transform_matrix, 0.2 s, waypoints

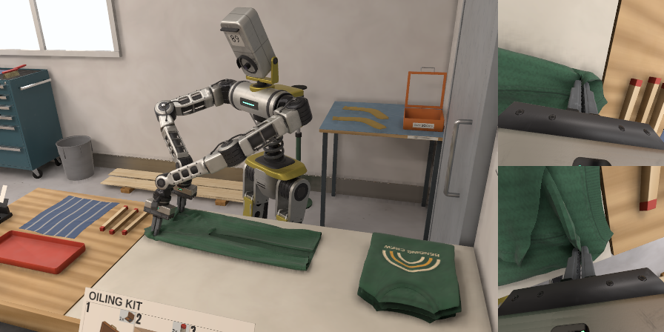R 404 -122 820, 11 -16 -98, 48 -85 19, 4. L 575 -28 820, 33 -2 -94, 48 -86 19, 3. Base. Camera 1162 1373 1729, -55 -73 -40, -79 62 -4
right matrix: 0.868 0.484 0.110 0.404 0.496 -0.854 -0.160 -0.122 0.016 0.194 -0.981 0.820; gripper: 0.004
left matrix: 0.811 0.482 0.330 0.575 0.518 -0.855 -0.023 -0.028 0.271 0.189 -0.944 0.820; gripper: 0.003
base: 0.000 0.000 0.000

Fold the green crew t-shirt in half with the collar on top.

right matrix: 0.869 0.486 0.095 0.401 0.495 -0.860 -0.127 -0.114 0.020 0.157 -0.987 0.819; gripper: 0.000
left matrix: 0.818 0.487 0.305 0.571 0.510 -0.860 0.005 -0.018 0.265 0.152 -0.952 0.817; gripper: 0.004
